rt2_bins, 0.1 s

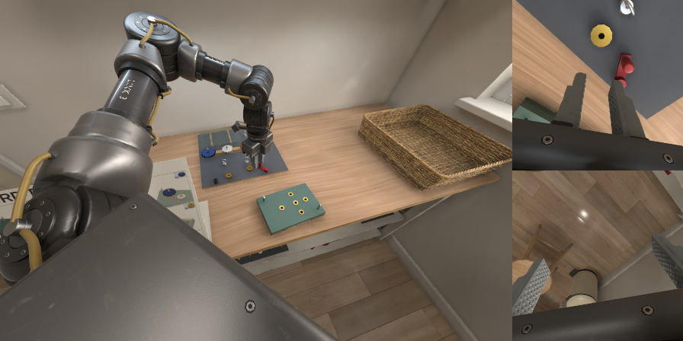R 402 -339 1071, -1 0 -100, 96 29 0, 110. L 497 287 918, 0 -1 -100, 99 -15 0, 26. Base. Head 33 49. Camera 115 42 1391, 55 36 -75, 55 -83 0

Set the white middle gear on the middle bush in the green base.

0 128 128 128 128 128 128 0 132 148 129 129 128 143 195 128 128 128 128 128
